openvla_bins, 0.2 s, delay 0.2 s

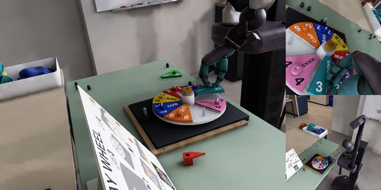R 246 -42 814, 9 89 44, -99 6 9, 9, tips 15 36 124, 24 60 125, 6 60 125, -10 43 56, -22 42 51. Base. Camera 448, -12 -89 -45

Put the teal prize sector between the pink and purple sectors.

129 132 130 128 128 128 0 128 128 128 128 128 128 128 128 128 128 128 128 128 128 128 128 128 128
